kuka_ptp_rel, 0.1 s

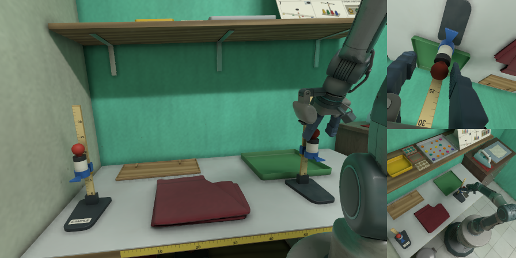R joints 42 -9 137 31 28 -53, 371 -224 1012, 49 -11 -87, 23 97 1, 70. Torso joints 96. Base. Camera -111 369 1196, 92 -34 -21, -35 -93 -4

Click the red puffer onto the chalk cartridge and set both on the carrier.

PTP_REL {A1 1.50, A2 -2.61, A3 0.54, A4 -0.81, A5 2.40, A6 -0.07}
